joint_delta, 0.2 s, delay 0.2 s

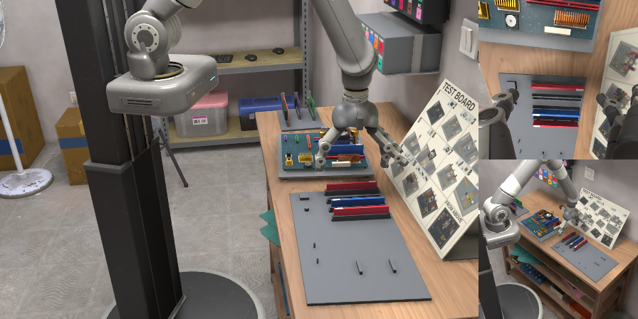R joints -10 41 -3 111 -2 32 -25, 555 66 100, 0 1 -100, 94 34 0, 143, tips 0 -85 176, 30 125 157, 0 82 178, -30 123 159. Torso joints 878. Base. Camera 713 -1104 717, -33 83 -46, 94 34 -7

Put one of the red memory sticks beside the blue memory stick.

R506515500494502488498501t500499500i500500499m500500500r500503497 B500500500
